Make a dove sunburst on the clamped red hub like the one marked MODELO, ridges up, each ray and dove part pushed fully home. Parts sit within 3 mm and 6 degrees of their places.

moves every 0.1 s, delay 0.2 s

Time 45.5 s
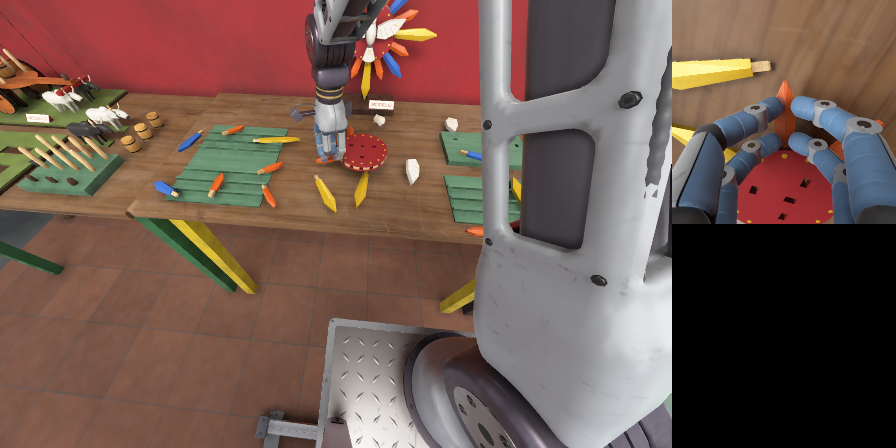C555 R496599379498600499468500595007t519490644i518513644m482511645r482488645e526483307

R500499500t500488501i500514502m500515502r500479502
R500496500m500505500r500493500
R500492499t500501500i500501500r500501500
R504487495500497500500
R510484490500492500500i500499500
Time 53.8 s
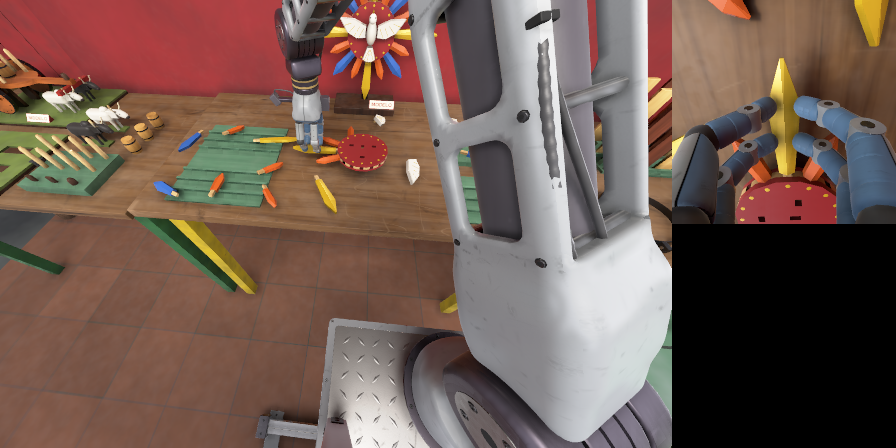C555 R485599389501600500512500599014t519487645i518517646m482515645r482486645e519491314

hold
R507501499
R508501499
hold
hold
R503501500t499525485i500461476m500463477r500537475
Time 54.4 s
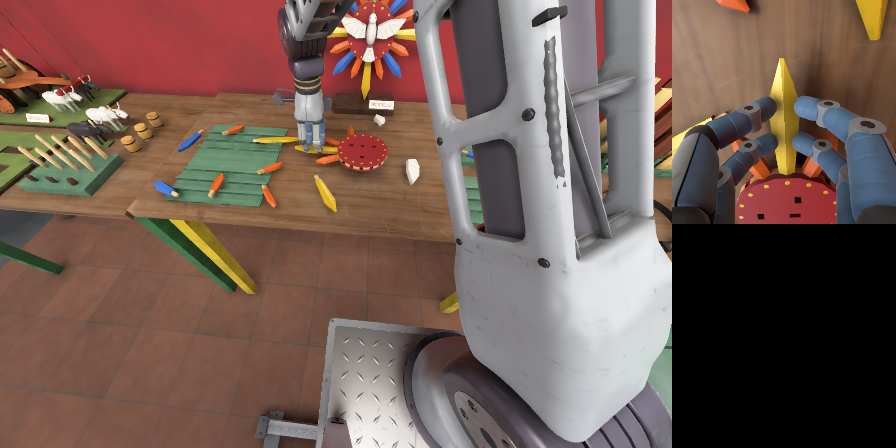C555 R485599389501600500512500599014t519487645i518517646m482515645r482486645e519491314

R501500500t499511494i500479489m500480490r500520489
R500500500t500493500i500502499m500503499r500496499
Rt500486501i500511501m500512501r500486501
Rt500485502i500513502m500515502r500485501
R501499500m500512502r500488502
R500496500t500497501i500504501m500504501r500496501
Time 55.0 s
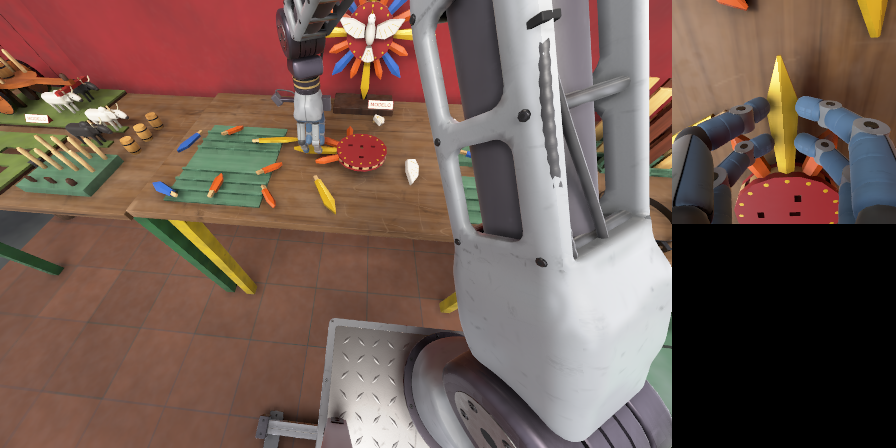C555 R485599389502600499512500599033t519475646i518524646m482523646r482476646e519491314

R498491499
R492484497500502500500t500501500
R484478494500506500500
R470481488500518500500
R456487482501530500500
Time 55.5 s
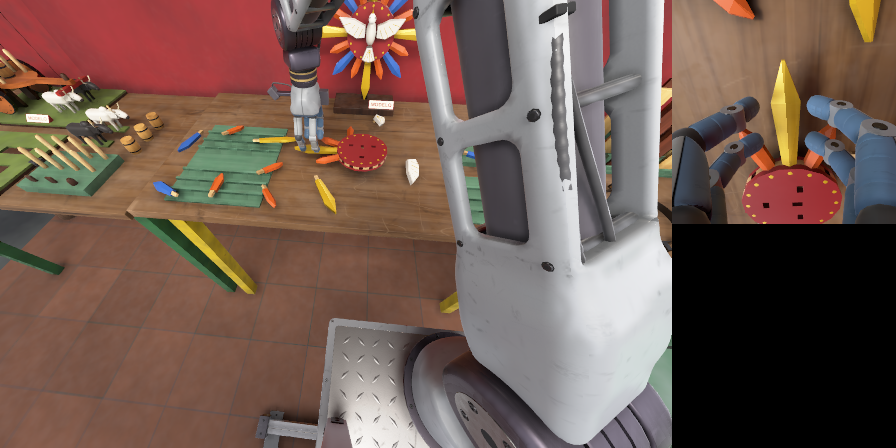C555 R480591388502600499519500598040t519472647i518528647m482528647r482472647e518490312

R448493479501538501500
R448496478501541501500
R448498478500542501500
R447498478500542502500
R447499478500543502500
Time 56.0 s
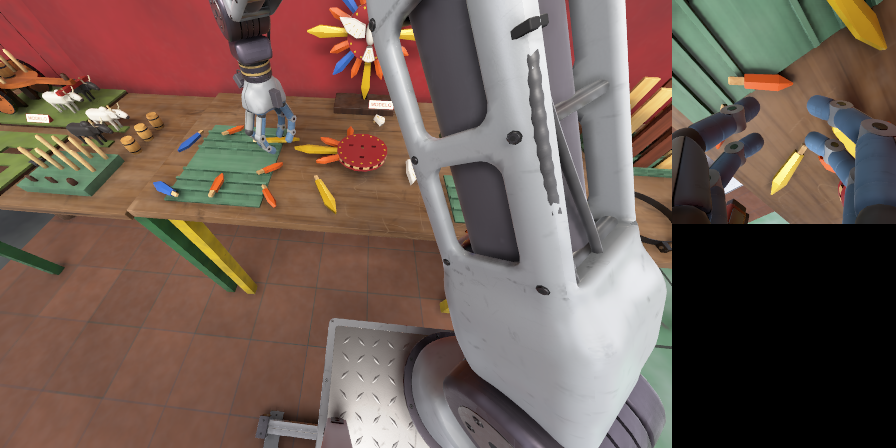C555 R453588376502600500579499562040t519472647i518528647m482527647r482472647e507491306

R448499478500542501500
R448500478500540501500
R449501479500536501500
R459506483500524501500
R472511488500512501500
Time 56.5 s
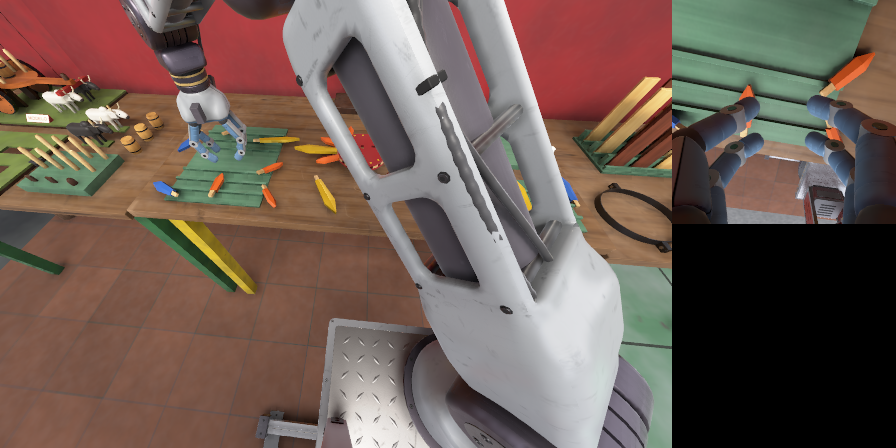C555 R428588366500600500600500500040t519472647i518528647m482527647r482472647e492498303

R486507494
R495503498
hold
hold
R501512498i500498500m500499500r500501500
R501525496500500499500t500505499i500492498m500492498r500508498
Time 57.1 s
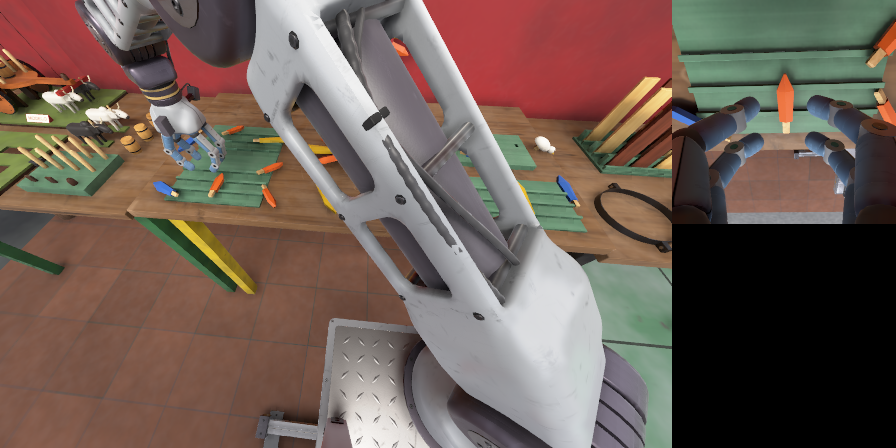C555 R420591363500600500599500490040t519472647i518528647m482527647r482472647e488501302

R500533497t500501500i500498500m500498500r500502500
R500531498t500503499i500495499m500496499r500504499
R501524499t500500501i500502501m500502501r500498501
R501513500
R500505500i500502500
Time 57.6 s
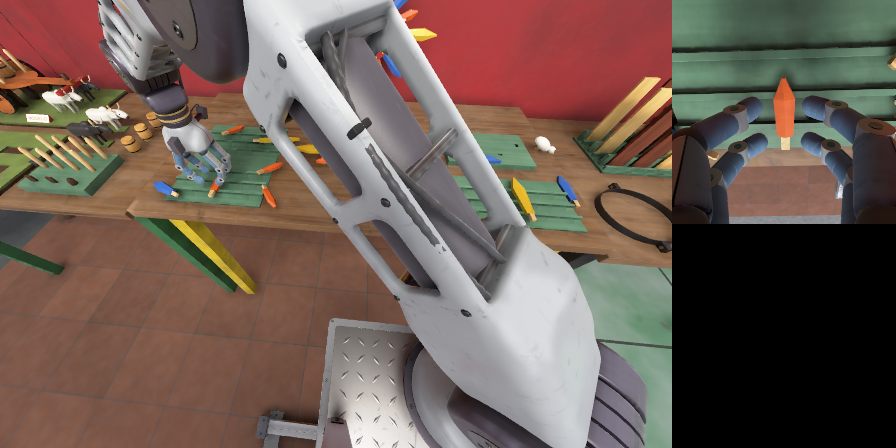C555 R421604361501600500599499490032t519475646i518523646m482523646r482477646e485505304

hold
hold
hold
Rt500505500i500497500m500496500r500504500
Rt500506500i500495500m500495500r500505500
Rt500506500m500495500r500506500
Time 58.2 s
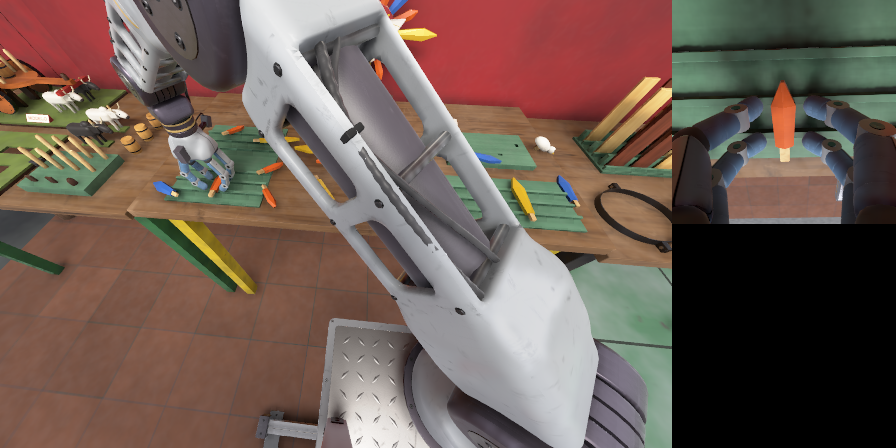C555 R421606361501600500599499490032t519476647i518524646m482524647r482476647e485505304

Rt500506500i500495501m500495500r500506500
Rt500506500i500495500m500495500r500506500
Rt500506500i500495500m500495500r500506500
Rt500502500i500499500m500494500r500506500
Rt500501499m500494500r500506500
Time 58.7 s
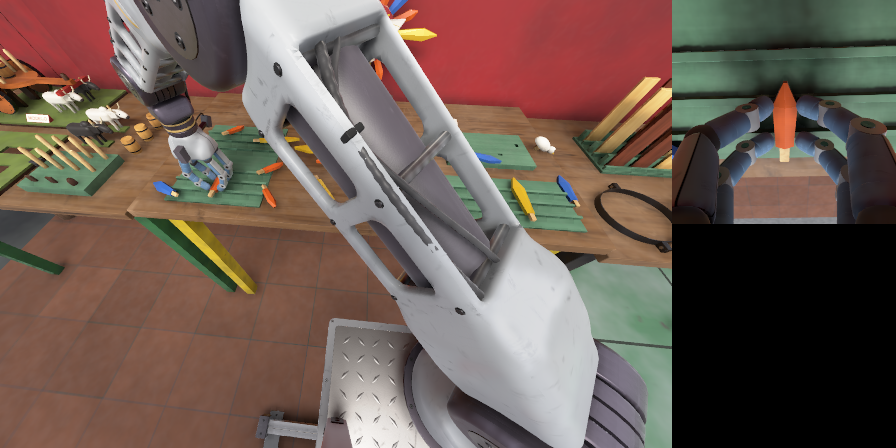C555 R421606361501600500599499490017t519485647i518518647m482517647r482484647e485505304

Rt500509496i500489496m500491496r500509496
hold
R500499500t500507498m500491496r500509496
R500496500t500503499
R503485501t500504498i500493497m500493497r500507497
R508471504t500505498i500492497m500492497r500509496
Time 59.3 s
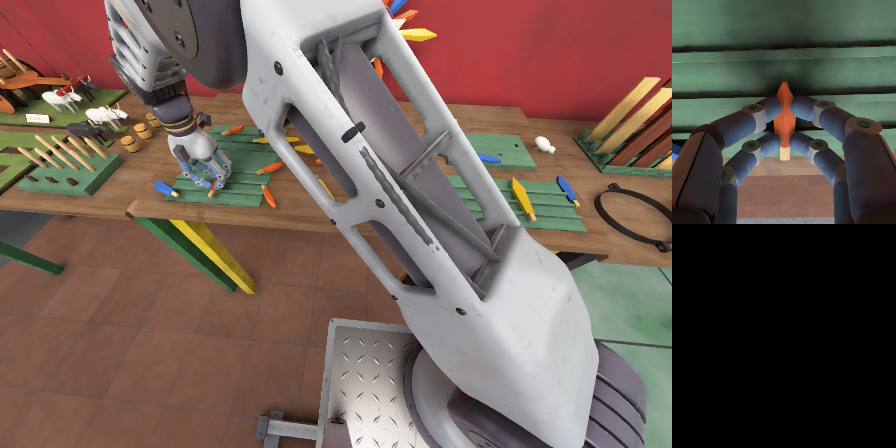C555 R421606361501600500599499490007t519491645i518513645m482512645r482489646e485505304

R520468510500501500500t500506497i500490496m500491496r500510495
R536476517500503500500t500507497i500489496m500489495r500511495
R548487523500504500500t500508497i500488495m500488495r500513494
R552494525500505500500t500509496i500486494m500487494r500514494
R553499526500506500500t500510496i500485494m500485494r500515493
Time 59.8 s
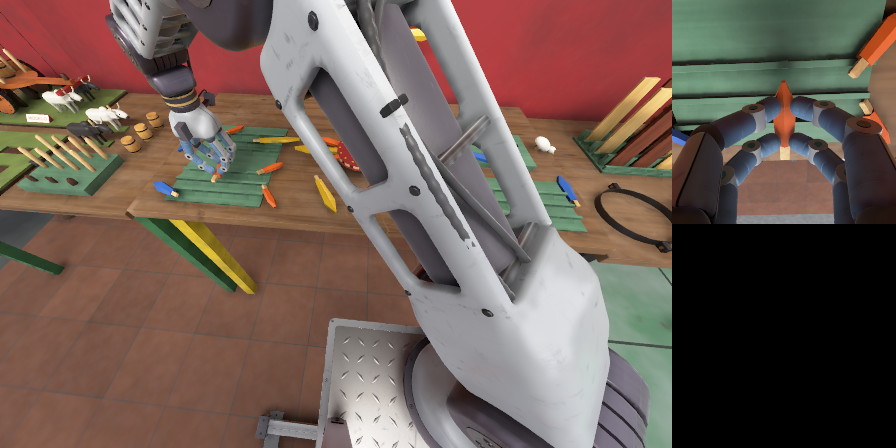C555 R432593367500600500599500487006t519491645i518513645m482512645r482489646e495496304

R553499526500506500500t500510495i500484493m500484493r500516492
R553499526500506499500t500511495i500482492m500483492r500518492
R553499525500506499500t500512494i500481491m500482491r500519491
R553499525500506500500t500513494i500480491m500480491r500520490
R552498525500506500500t500514493i500479490m500479490r500521489
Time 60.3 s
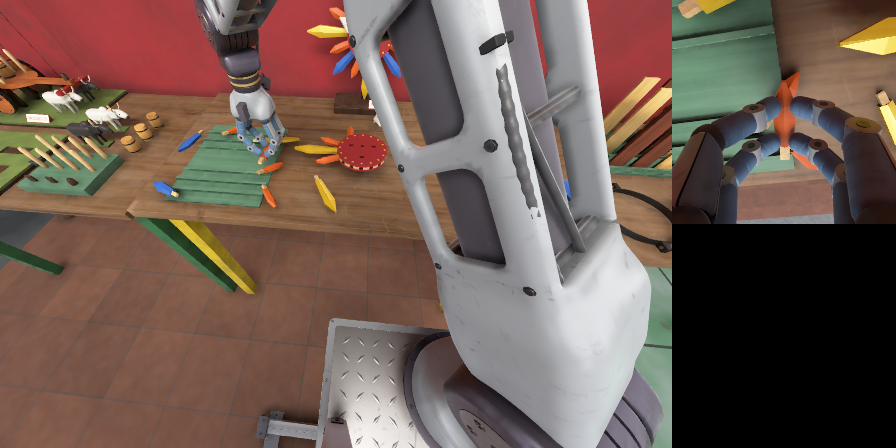C555 R460592380500600500597500476006t519491645i518513646m482512646r482489646e510491309

R552499525500506499500t500515493i500478489m500478489r500523488
R553500525500506499500t500516492i500476488m500477487r500524487
R553499526500506500500i500475487m500476486r500525486
R553499526500506500500t500517491i500474486m500475486r500526485
R553500525501506500500t500518490i500473485m500474485r500527484
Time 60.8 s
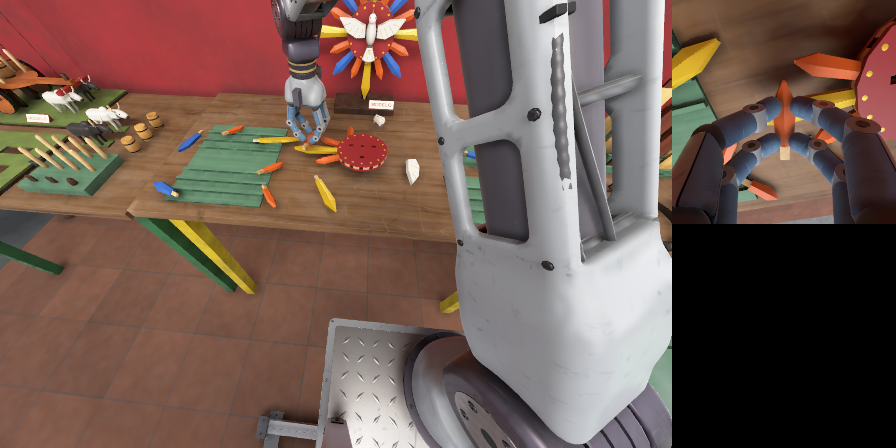C555 R491592395500600500594500465006t519491645i518513646m482511646r482489646e523490315

R553499525501506500500t500519489i500472484m500472484r500528483
R553499526500505499500
R553499526500505499500t500520488i500470482m500470482r500530481
R551504524500505500500
R549510521
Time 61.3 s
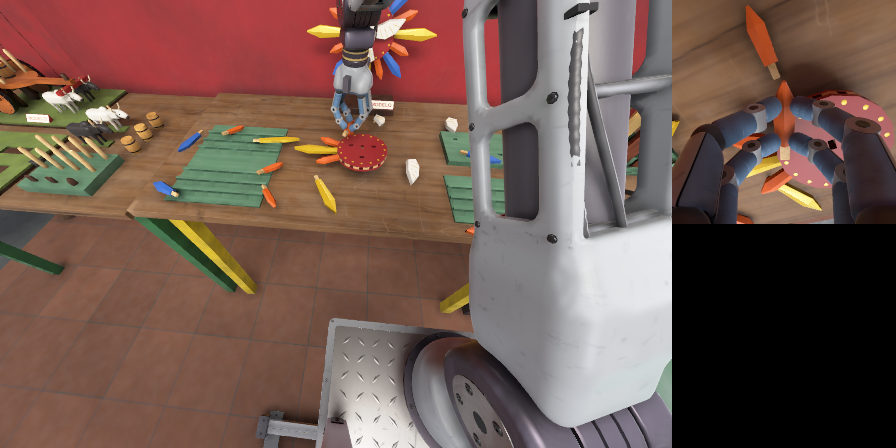C555 R520591409500600500589500455006t519491645i518513646m482511646r482489646e536494322

R538517515500501499500
R519517506
R504514500
R499508499
R499504500
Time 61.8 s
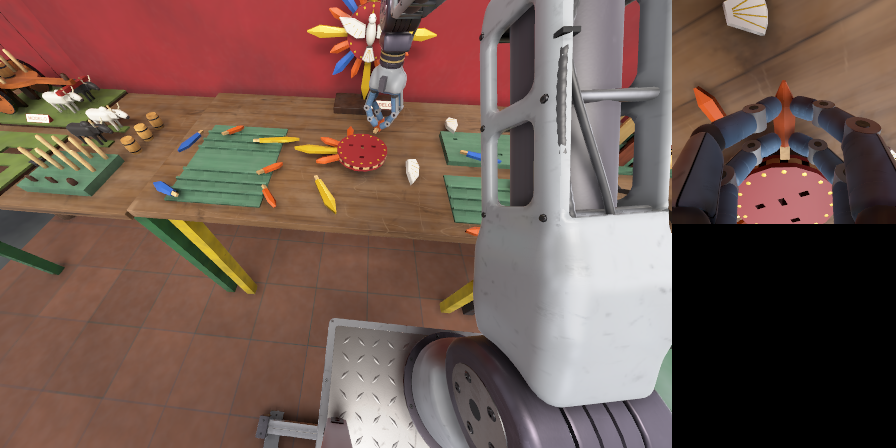C555 R536598415500600499588500453006t519491645i518513646m482511646r482489646e542499328

hold
hold
hold
R496499496
R493499493
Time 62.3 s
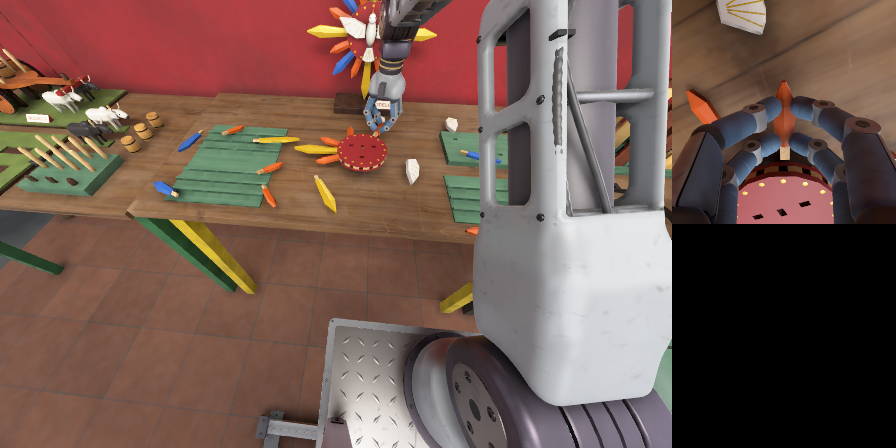C555 R535599415500600500588500453006t519491645i518513646m482511646r482489646e542499328

R494499493500499500500
R497500496
R498500496
R498500495
R498500495
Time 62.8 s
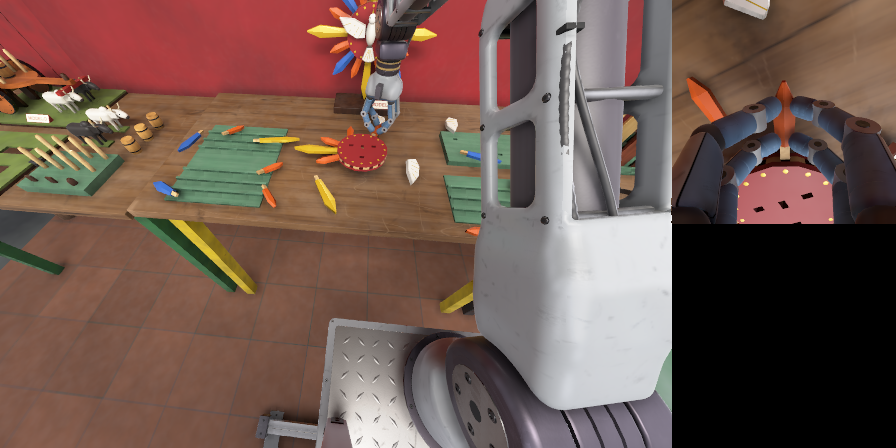C555 R533599412500600500588500453006t519491645i518513646m482511646r482489646e541497326

R497500495t499522487i500467480m500468479r500533479
R496500493t499525484i500463476m500464475r500537475
R496500493t499528482i500460472m500461472r500540471
R496500493t500529481i500458470m500459470r500541469
R496500493
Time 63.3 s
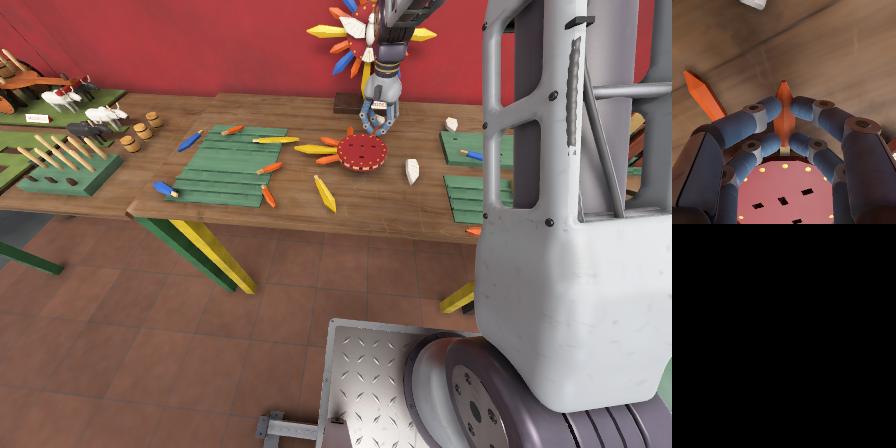C555 R532599410501600500588500453006t519491645i518513646m482511646r482489646e541496325

R496500493
R496500493
R495500492
R495500493
R497500495
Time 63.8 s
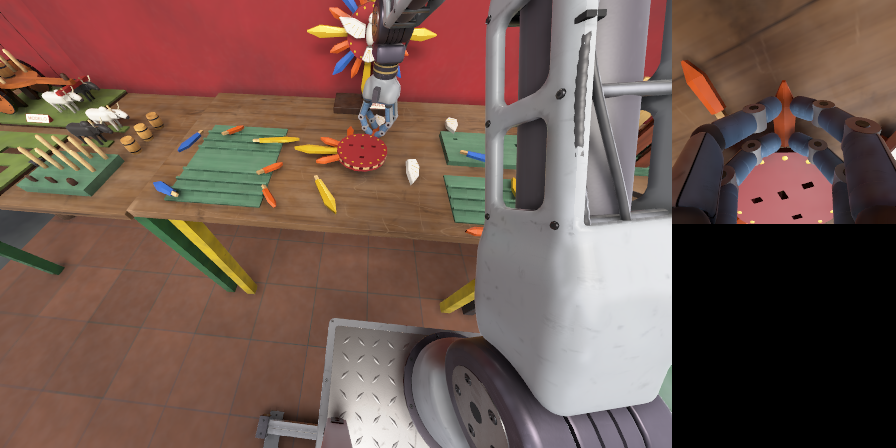C555 R531599407501600501588500453006t519491645i518513646m482511646r482489646e540494323

R497500495
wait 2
R499500497t499526484i500462475m500463474r500538474
R500500499t499510494i500480489m500481489r500519489
Rt500490500i500504499m500505499r500494499
R499500499t500483501i500513501m500515501r500485501
Rt500481502i500516502m500518502r500482502
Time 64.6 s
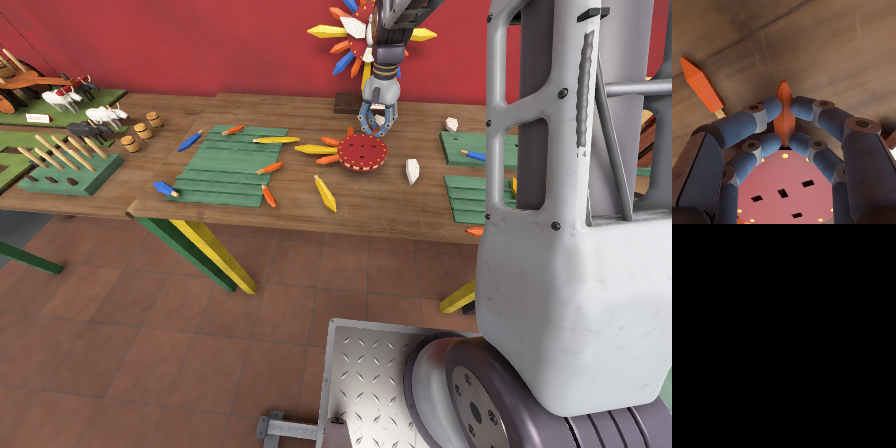C555 R531599407501600500588500453007t519490645i518513645m482511645r482488645e540494323

R500499500t500489502i500512502m500514502r500485502
R500495500t500497500m500505500r500495500
R499491502t500501500i500501500
R492484508500496500500m500499500
R483481516500489500500r500501500
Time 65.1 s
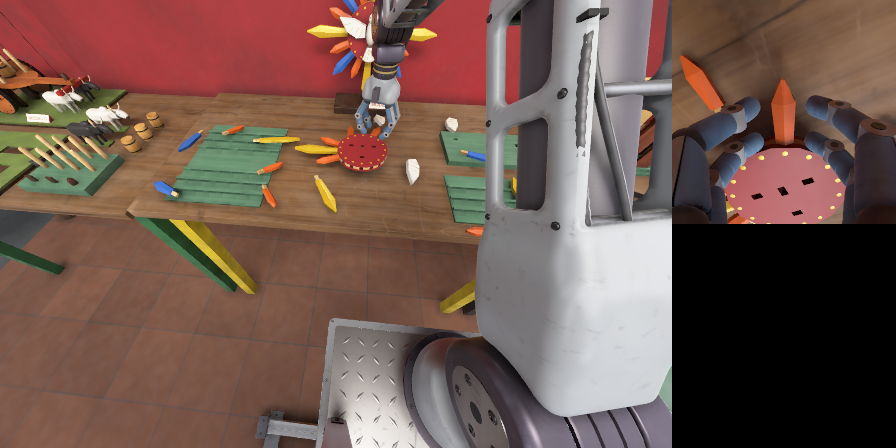C555 R531598407500600500588500453038t519473647i518527647m482527647r482472647e540494323

R471485527500480500500
R464495535500474500500
R467506532500478500500
R477511523500486500500
R488508512500493500500
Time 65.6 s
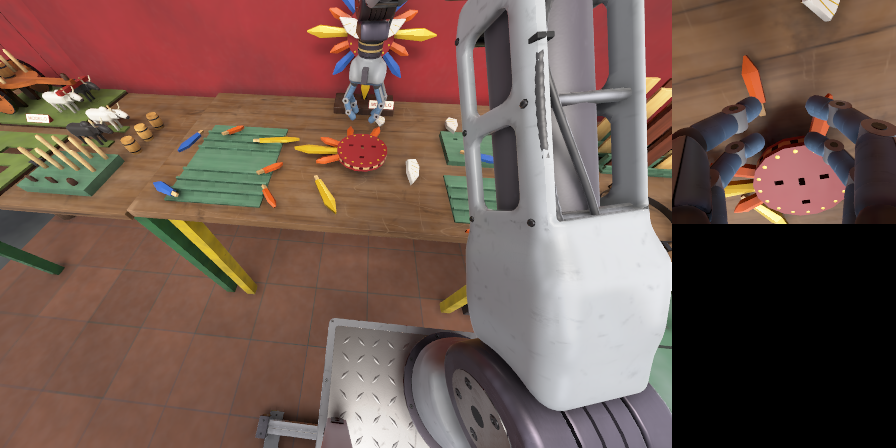C555 R516592421500600500599499485037t519474647i518527647m482527647r482473646e533505332

hold
R500500500501500500500
hold
hold
R500512498t500501500i500498500m500498500r500501500
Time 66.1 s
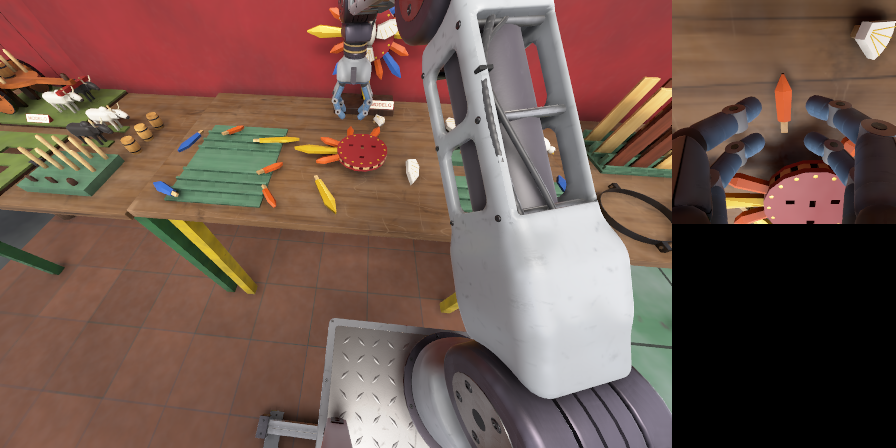C555 R513595424501600500600499491037t519474647i518527647m482527647r482473646e531509334

R499525496t500503499i500495499m500496499r500504499
R499532496500501501500t500507498i500490497m500490497r500510497
R500531498t500501500i500498500m500499500r500501500
R500523499t500498501i500503501m500503501
R500513499
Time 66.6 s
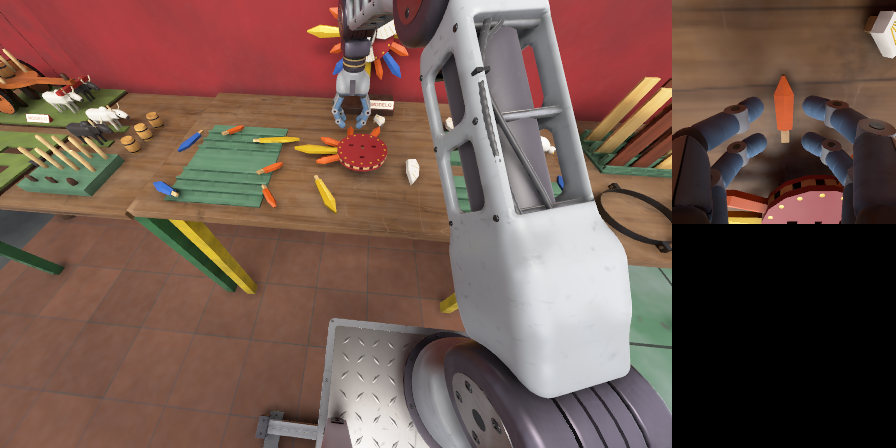C555 R513606423500600500600500490025t519478645i518520645m482520645r482479645e531512336

R500504500
Rm500501500
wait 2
Rt500502500i500498500m500499500r500501500
Rt500505500i500495500m500495500r500504500
hold
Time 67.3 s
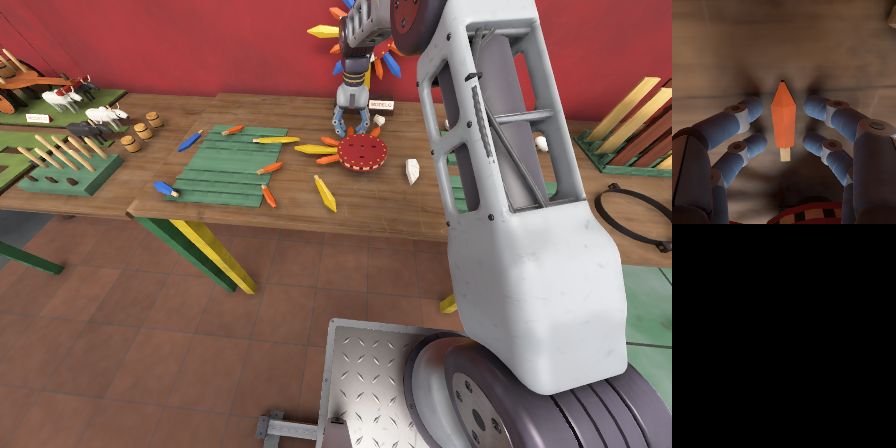C555 R513610423500600500600500490032t519476647i518524647m482525646r482476646e531513336

Rt500505500i500495500m500495500r500504500
Rt500505500i500495500m500495500r500504500
Rt500505500i500495500m500495500r500504500
Rt500505500i500495500m500495500r500504500
Rt499500500i500499500m500495500r500504500
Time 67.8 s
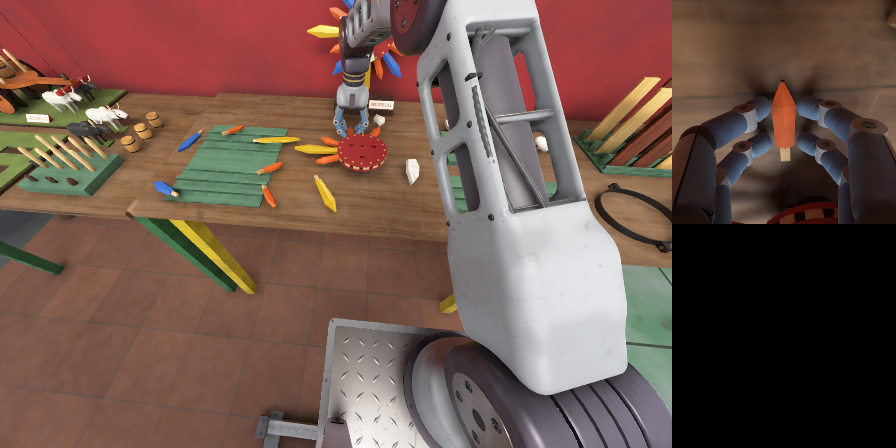C555 R513610423500600500600500490018t519484647i518517647m482517646r482482646e531513336

Rt500499500m500495500r500504501
Rm500498500r500504500
Rt500507498i500491497m500492497r500507498
Rt500508497i500490496m500491496r500508496
R500500500
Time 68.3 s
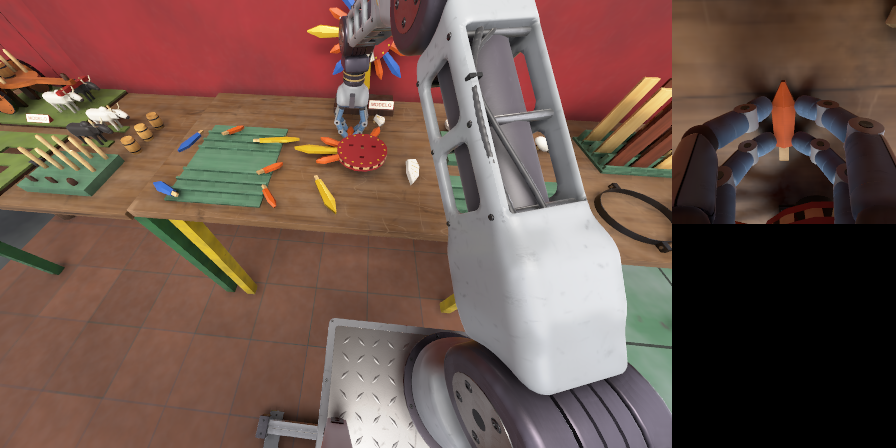C555 R513610423500600500600500490013t519485646i518515646m482513646r482486647e531513336

R500497500i500493498m500493498r500506498
R500491500500499500500t500504499i500493498m500493498r500507498
R499477500500493500500i500492497m500491497r500508497
R498467498500486500500t500506498i500491496m500490496r500510496
R494469491500477500500t500507497i500489495m500489495r500511495
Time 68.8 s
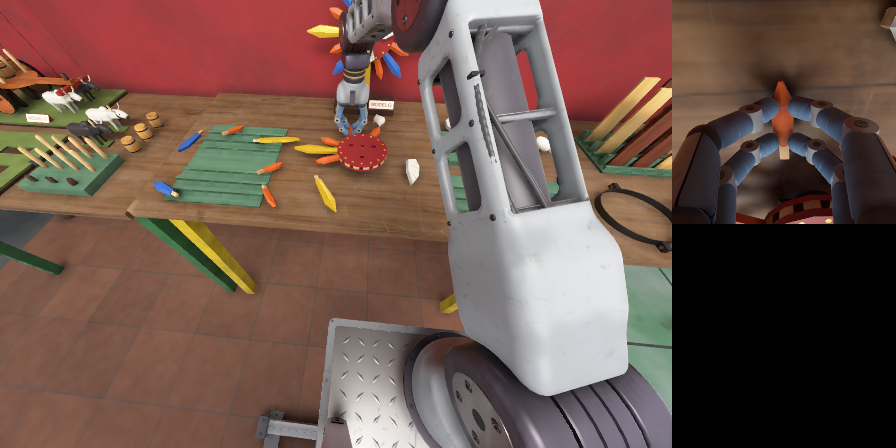C555 R513603423500600500600500497007t519488645i518511645m482510646r482488646e531511335

R490481485500471499500i500488495m500488495r500513495
R493496487500480499500t500508497i500487495m500486494r500514494
R498509493500493500500t500509496i500486494m500485493r500515493
R501511498t500510495i500484493m500484492r500516492
R500506499t500511495i500483492m500483492r500518492
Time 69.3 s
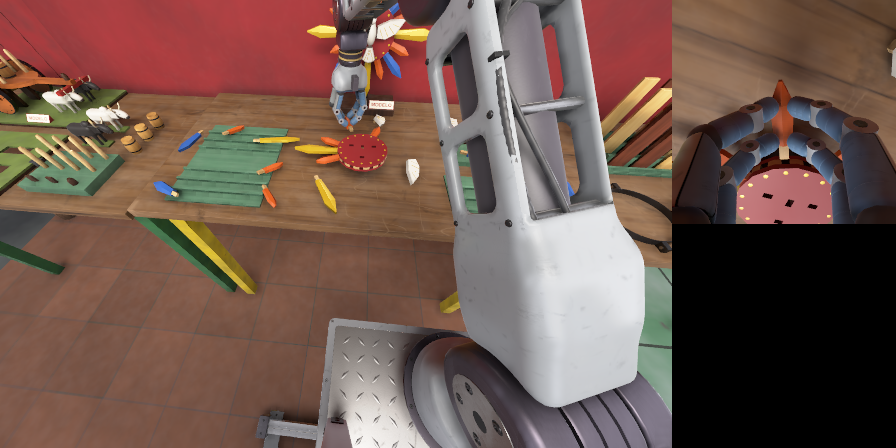C555 R510598418500600500596500528006t519488646i518511645m482510646r482488646e530504330

Rt500512495i500482491m500482491r500519491
R500501500t500513494i500481490m500480490r500520490
Rt500514493i500480489m500479489r500521489
Ri500478489m500478488r500523488
R501500499t500515492i500477488m500477487r500524488
R502500495t500516492i500476487m500476486r500525487
R503499492500500501500t500517491i500475486m500475485r500526486
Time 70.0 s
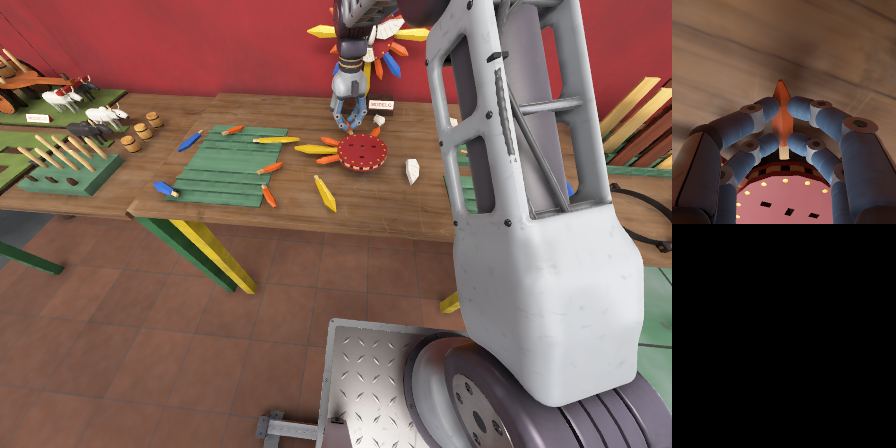C555 R510599417500600500596500528006t519489645i518511645m482510646r482488646e530505330

R503499492t500518491i500474485m500474485r500527485
R503499494t500519490i500473484m500472484r500528484
R502500496i500472483m500471482r500529483
R501500495t500520489i500471483m500470482r500530482
R501500495t500521488i500470481m500469480r500531481
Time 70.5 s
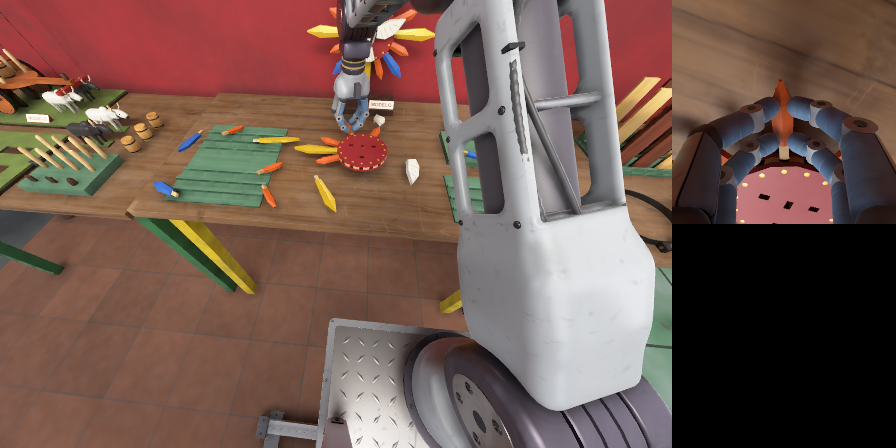C555 R512599414499600500596501528006t519489645i518511645m482510646r482488646e531501328

R502499495t500522488i500469481m500468480r500532481
R503500493t500523487i500468480m500467479r500533479
R503500492i500467479m500466478r500534479
R502500493t500524486i500466478m500465477r500535477
R502500493t500525485i500465476m500465475r500536476
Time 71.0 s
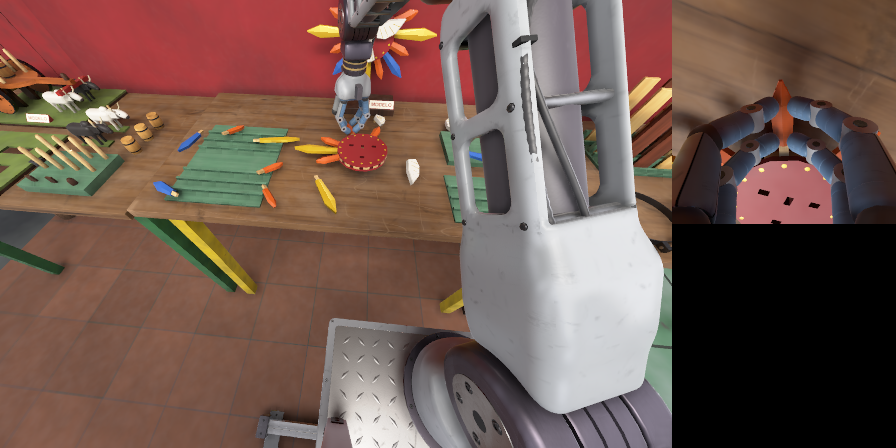C555 R512599412499600501596501528006t519489645i518511645m482510646r482488646e532499326

R502500493i500464475m500464474r500537475
R503500493t500526484i500463474m500463473r500538474
R503500493t500527483i500462473m500462472r500539473
R503500493t500528483m500461472r500540472
R502500494t500528482i500460471m500460470r500541471
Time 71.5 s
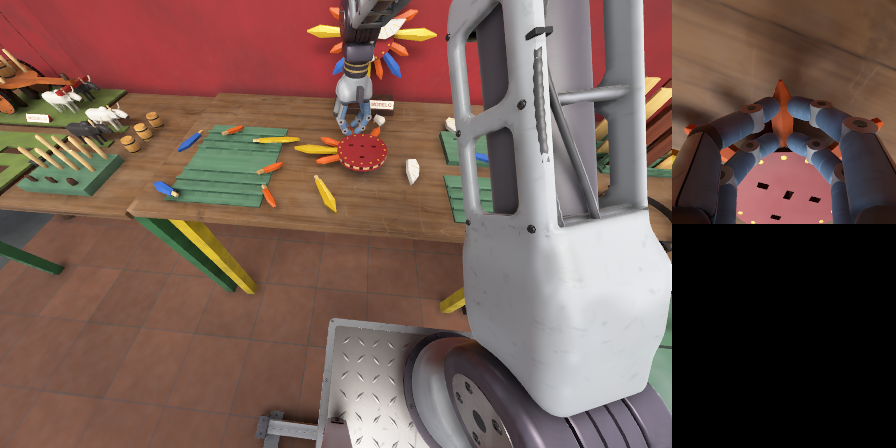C555 R513599409499600501596501528006t519489645i518511645m482510646r482488646e532497324

Rt500529481i500460470m500459469r500542470
hold
hold
R501500497t500526484i500463474m500463473r500538474
R500500499t500512493i500480488m500481488r500521488
Rt500494500i500504499m500505499r500497499
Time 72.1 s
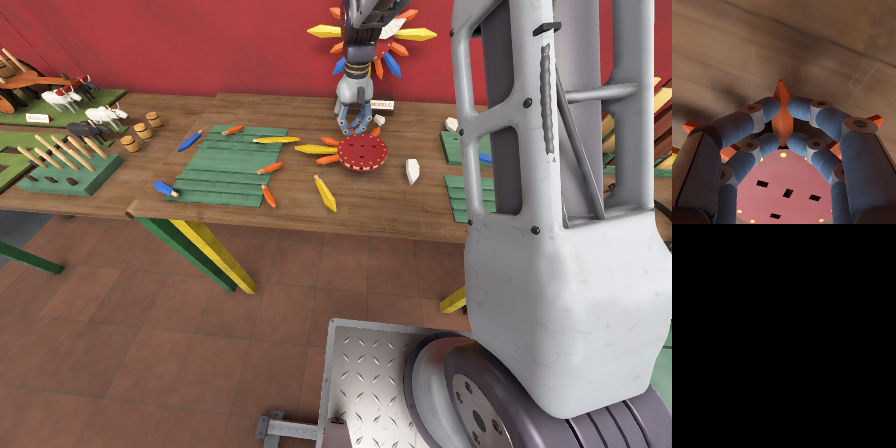C555 R513599409499600501596501528006t519489645i518511645m482510646r482488646e532497324

Rt500487501i500513501m500514501r500488501
Rt500485502i500516502m500517502r500486501
R500499500t500490502i500512502m500517502r500486502
R500496500t500497501i500505501m500507501r500493501
R502491500t500501500m500501500r500499500
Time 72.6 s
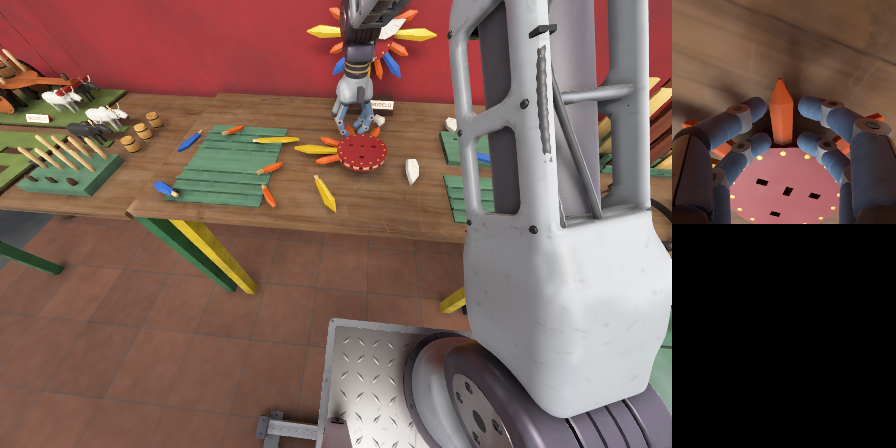C555 R513599409499600500596501528034t519474647i518525646m482526647r482474647e532497325

R511485498i500499500m500497500r500502500
R523482495500501500500i500499500
R538485490500502500500r500502500
R551492487500503500500
R557497486500504500500
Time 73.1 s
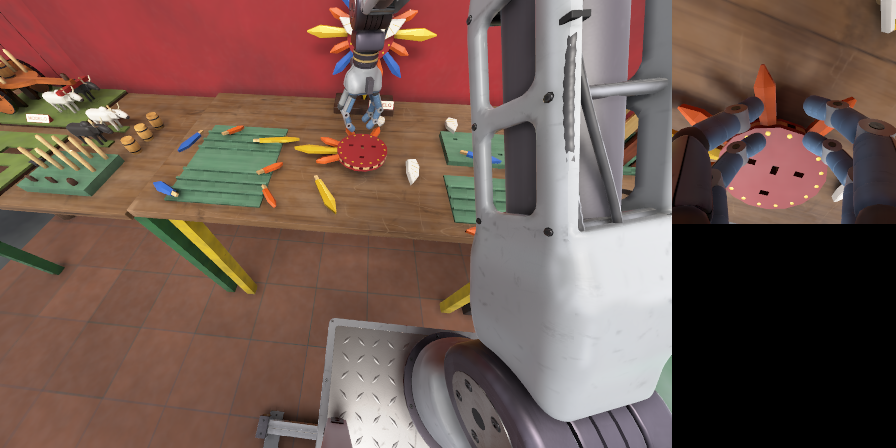C555 R522592407499600500596501526033t519476647i518525647m482525647r482475647e537492321

R558499486499505499500
R558500486499505499500
R558500486500505499500
R558500486500506499500
R558500486500506499500
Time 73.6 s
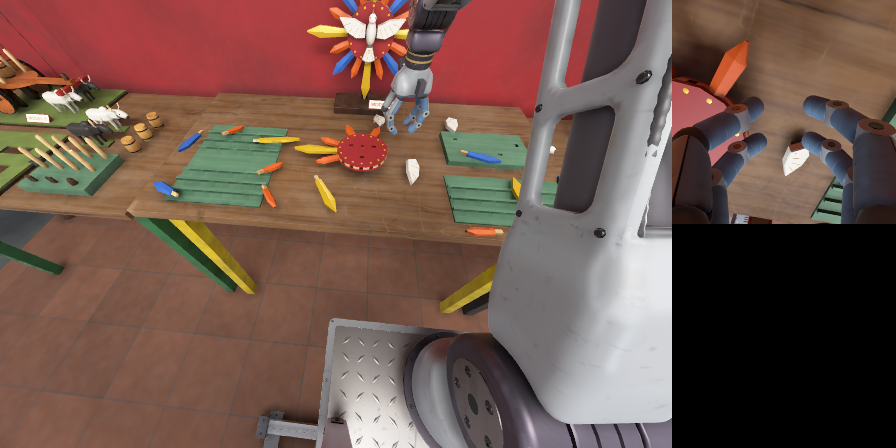C555 R556591398499600500599500517033t519476647i518524647m482524647r482475647e551486314

R558500486500506499500
R558499485500505499500
R558500485499505499500
R558500486499506499500
R558500486500506499500
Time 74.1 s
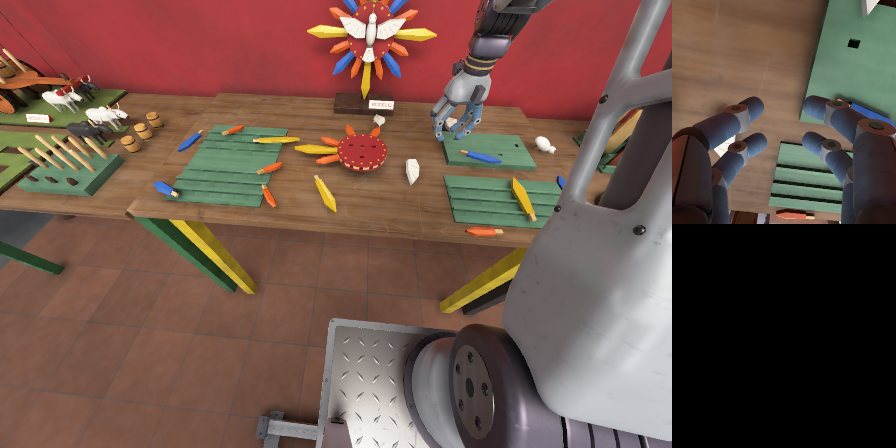C555 R584591391500600500600500508033t519476647i518524647m482524647r482475647e564484310

R558500485500505499500
R558500485500505499500
R558500486500506499500
R558500486500506499500
R558500486499505499500
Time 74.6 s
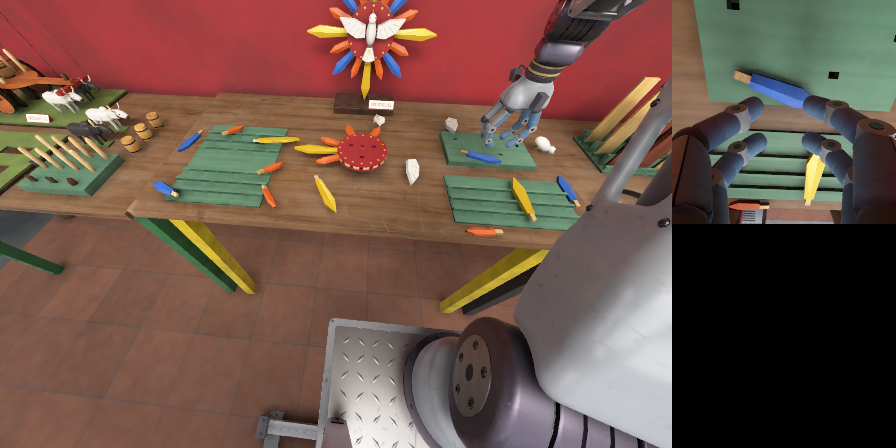C555 R615591383501600500600499497033t519476647i518524647m482524647r482475647e578486307

R558500486499505499500
R558500486500505499500
R557501485500505499500
R555502486
R545507489500502499500
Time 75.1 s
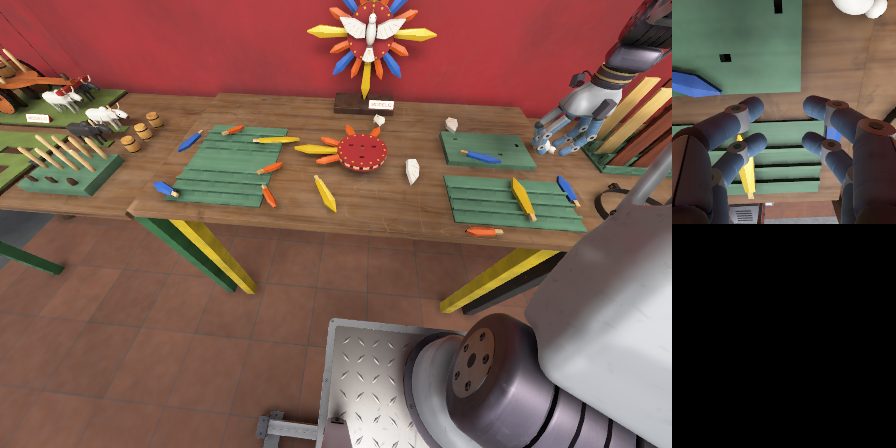C555 R646591375501600499599498487033t519476647i518524647m482524647r482475647e593492306

R531511492
R516509496
hold
hold
hold
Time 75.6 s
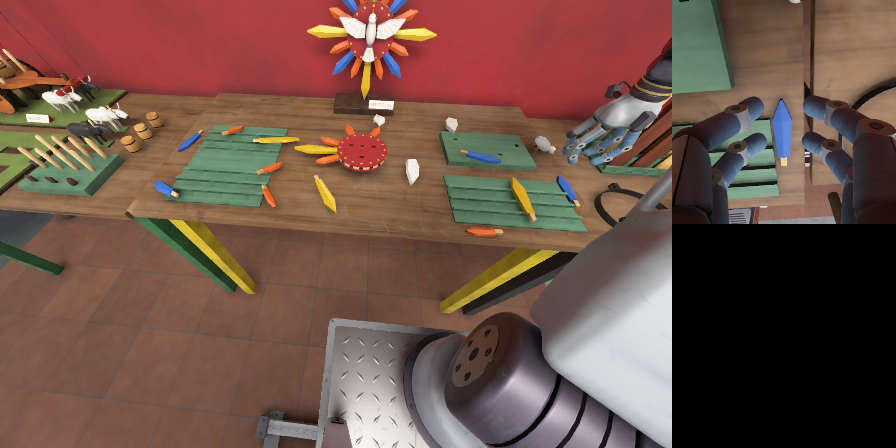C555 R661595372502600499599498486033t519476647i518524647m482524647r482476647e601497306

hold
R499512501500500501500t500502500i500498500m500498500r500502500
R498525502501500502500t500503499i500496499m500496499r500504499
R499533501501500503500t500510497i500486496m500486496r500514496
R499531501t499500500i500499500m500499500r500501500
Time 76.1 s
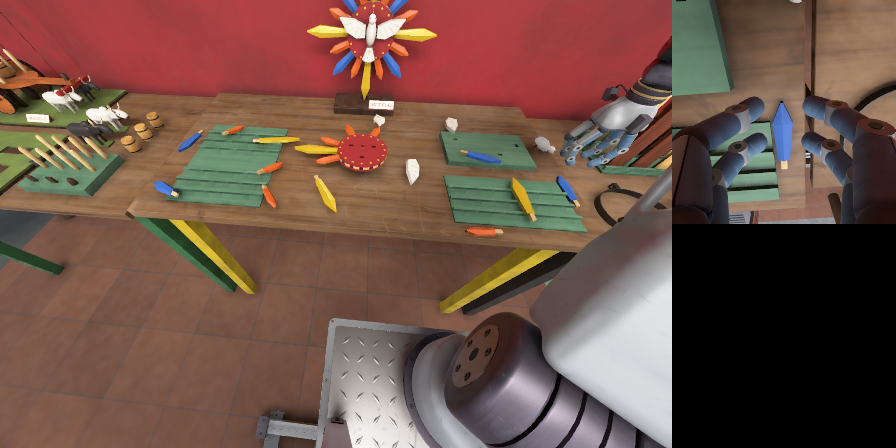C555 R660600372501600499599499486029t519477646i518523646m482523647r482477647e602499308

R499524501t500505499i500492498m500492498r500508498
R499512500t500497502i500505502m500505502r500495502
R500504500t500498501
R500502500
hold
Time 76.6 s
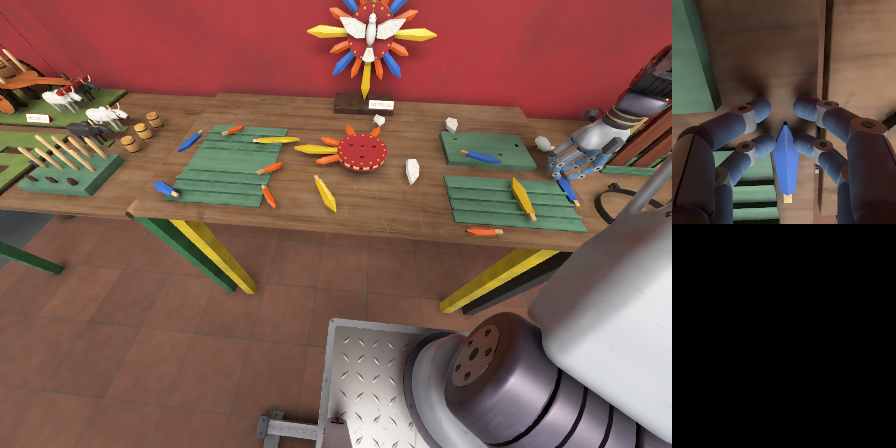C555 R660610372499600500599501486022t519480646i518519646m482519646r482481646e605503310

hold
Rt500502500i500498500m500498500r500502500
Rt500505500i500495500m500495500r500505500
hold
Rt500505500i500495500m500495500r500505500
Rt500505500i500495500m500495500r500505500
Rt500505500i500495500m500495500r500505500
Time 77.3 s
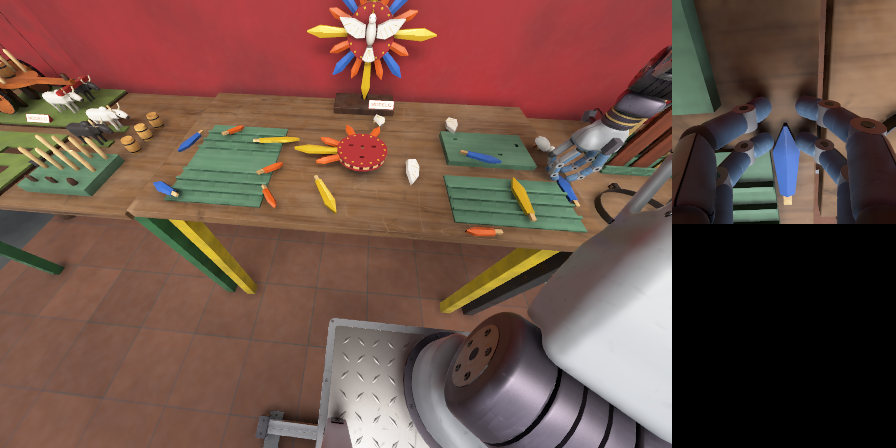C555 R660610372499600500599501486017t518483646i518516647m482517647r482483647e605503310

Rt500505500i500495500m500499500r500501500
Rt500505500i500495500
Rt500505500i500495500m500500499r500500499
Rt500505500i500495500
Rt500500499i500499499m500498499r500502499
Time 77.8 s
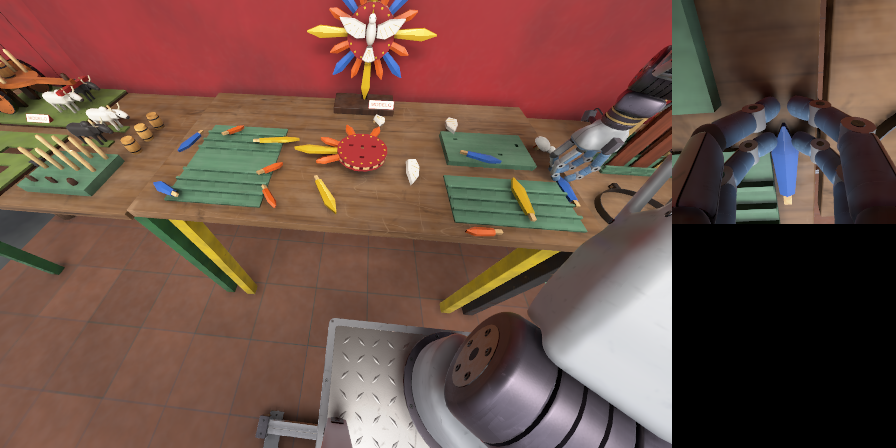C555 R660610372499600500599501486002t518491646i518510647m482515647r482485647e605503310

Rt500503498i500494497m500492498r500508498
R500500501t500507496i500488494m500486495r500515495
R501499505t500511495i500483492m500481492r500519492
R502499510t500504498i500494497m500493497r500507497
R502501516t500501499i500498499m500499499r500501499
